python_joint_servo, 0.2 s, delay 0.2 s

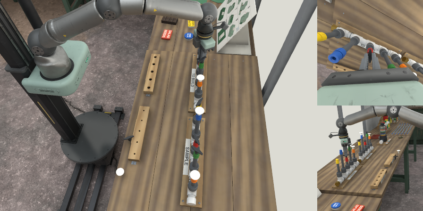R joints -3 57 12 49 -10 75 -18, 730 92 177, 0 0 -100, 50 -87 0, 10. Torso joints 536. Camera 700 -746 959, -13 57 -81, 99 15 -5
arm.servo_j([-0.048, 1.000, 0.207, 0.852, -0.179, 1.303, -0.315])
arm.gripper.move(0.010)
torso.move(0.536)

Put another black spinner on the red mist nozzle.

arm.servo_j([-0.048, 1.002, 0.208, 0.853, -0.181, 1.301, -0.322])
arm.gripper.move(0.024)
